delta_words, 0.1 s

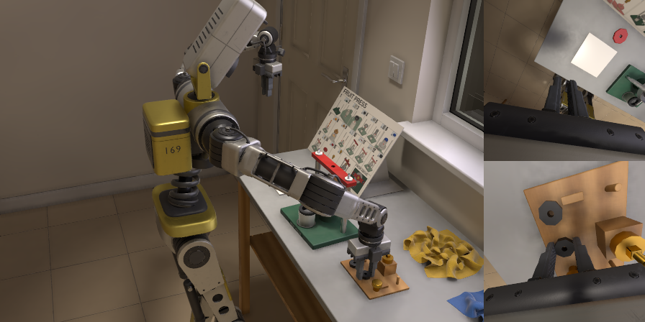R 352 1052 1230, 0 100 0, 95 0 31, 29. L 88 752 1892, 0 100 0, 61 0 -79, 12. Base. Camera 1074, 0 48 88, 100 1 0

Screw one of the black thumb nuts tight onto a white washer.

R up 11 ccw 1 close 10 L right 0 B500500500
